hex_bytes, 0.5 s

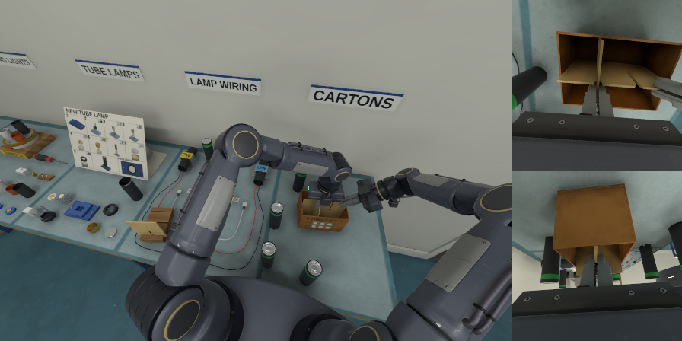R 331 670 402, -71 70 7, -10 0 -100, 2. L 236 674 393, 0 100 0, 99 0 -10, 2. Base. Camera 800, 0 76 64, 100 0 0

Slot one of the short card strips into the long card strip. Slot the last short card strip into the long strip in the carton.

7FF7F58018027F87FED3E8027FA7F8800800800D59800800800
